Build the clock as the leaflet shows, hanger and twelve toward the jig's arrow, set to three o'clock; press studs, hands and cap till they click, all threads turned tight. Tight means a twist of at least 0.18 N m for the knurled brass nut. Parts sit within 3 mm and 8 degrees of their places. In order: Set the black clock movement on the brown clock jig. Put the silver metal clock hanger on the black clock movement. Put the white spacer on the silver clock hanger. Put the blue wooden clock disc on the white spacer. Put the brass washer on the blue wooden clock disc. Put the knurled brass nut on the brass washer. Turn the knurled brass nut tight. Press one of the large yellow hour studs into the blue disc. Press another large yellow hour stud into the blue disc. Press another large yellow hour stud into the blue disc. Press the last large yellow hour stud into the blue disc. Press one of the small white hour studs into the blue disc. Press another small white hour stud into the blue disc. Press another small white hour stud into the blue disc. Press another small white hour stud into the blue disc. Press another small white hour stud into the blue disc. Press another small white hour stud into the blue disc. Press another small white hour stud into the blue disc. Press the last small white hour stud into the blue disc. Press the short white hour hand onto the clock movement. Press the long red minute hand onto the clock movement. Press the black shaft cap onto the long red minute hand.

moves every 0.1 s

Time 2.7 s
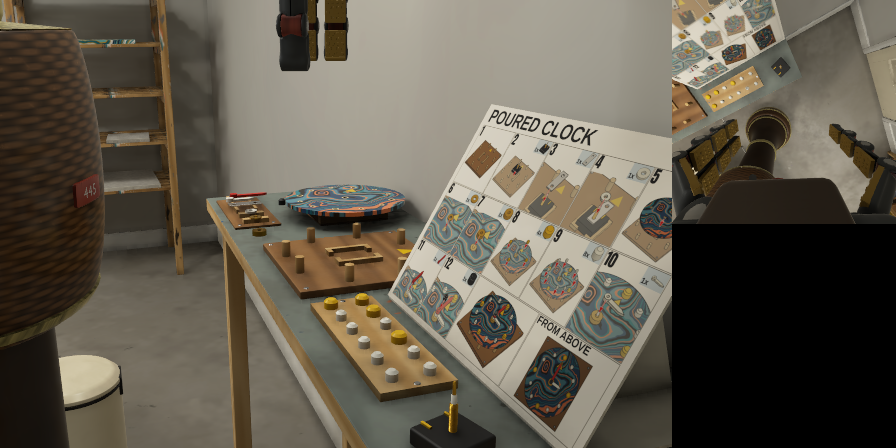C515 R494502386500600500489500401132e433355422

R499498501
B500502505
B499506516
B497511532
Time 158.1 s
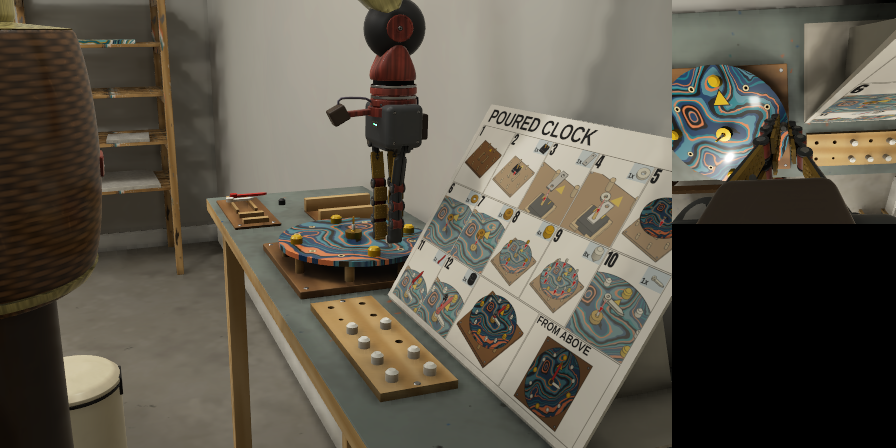C515 R520564492500600499531499405011e467404484

R521495541
R518497536
R515498530
R512499524
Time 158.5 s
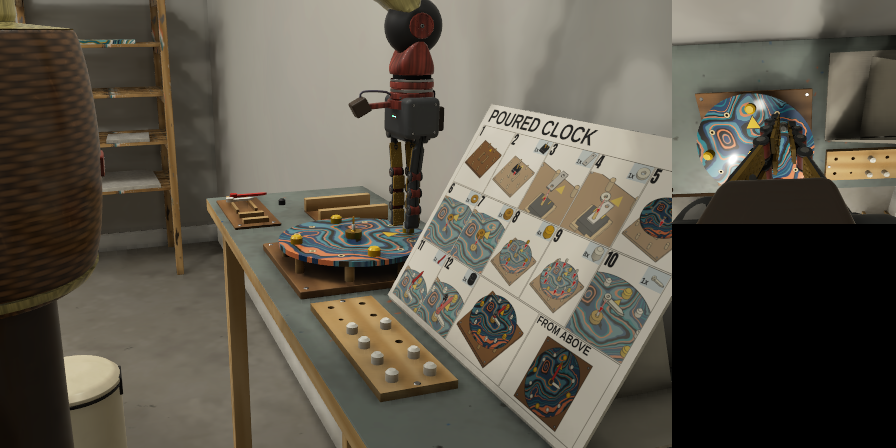C515 R527564507500600500531500405011e469407494

R508502515
R502506507
R500505501
hold
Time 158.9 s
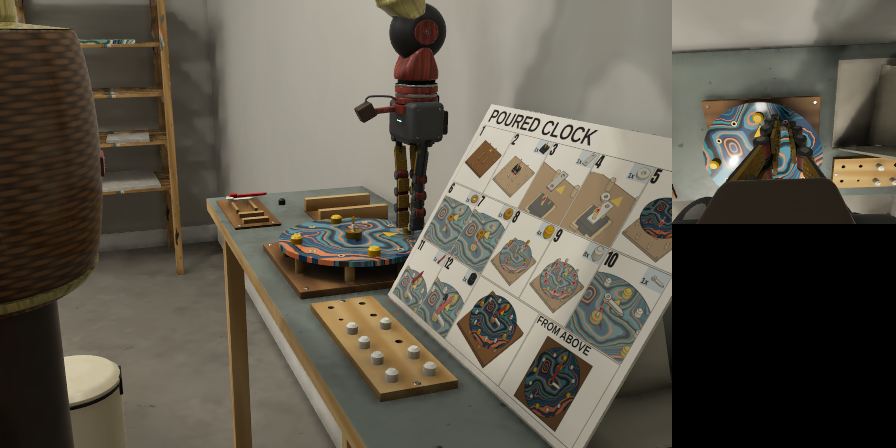C515 R529566510501600500531500405011e470410496

hold
hold
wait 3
R499498498
hold
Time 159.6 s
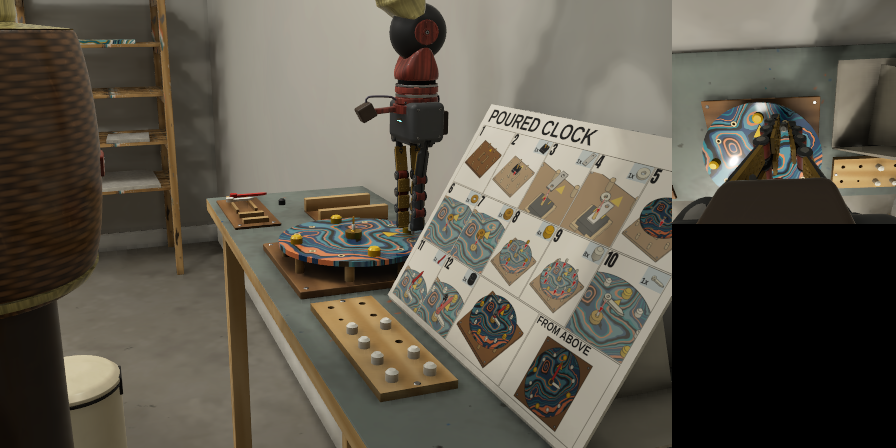C515 R529566510501600500531500405011e470410496

hold
hold
R499500499
R499502499
R499503498
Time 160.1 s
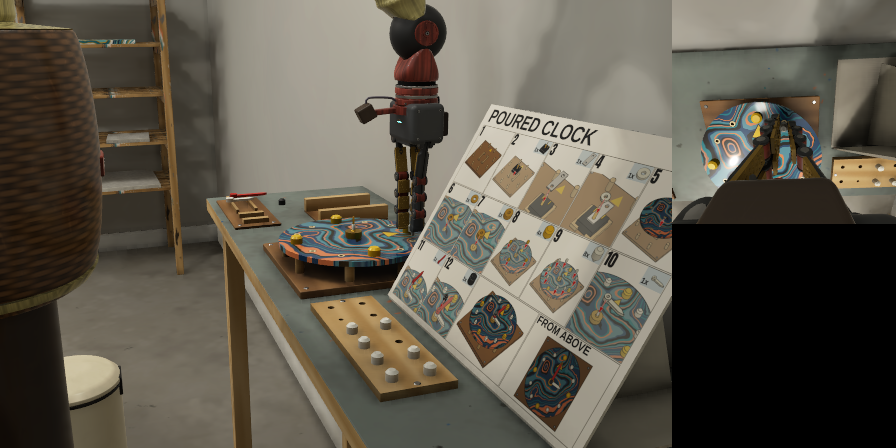C515 R529567509501600500531500405011e470411496

R499503499
R499503499
R499503499
R499503499
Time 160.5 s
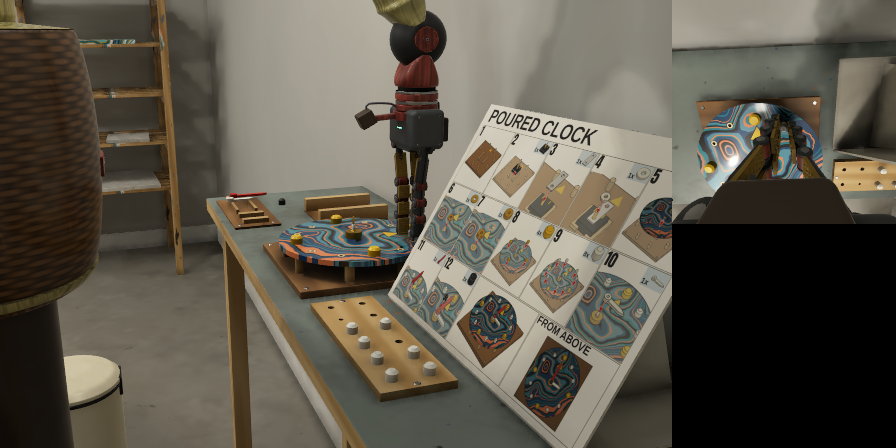C515 R529569509501600500531500405011e470413496

R499503500
R499503500
R499503500
R499504499
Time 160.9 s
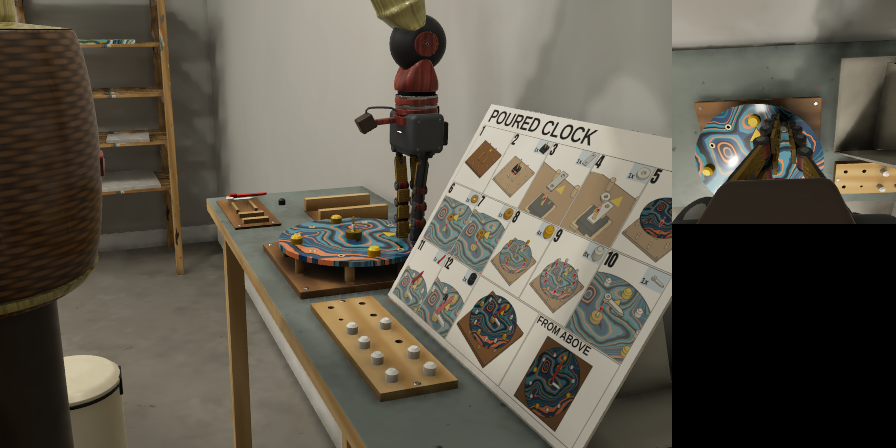C515 R529570509501600500531500405011e471414496

R499506499
R499508499
R499510499
R499510499
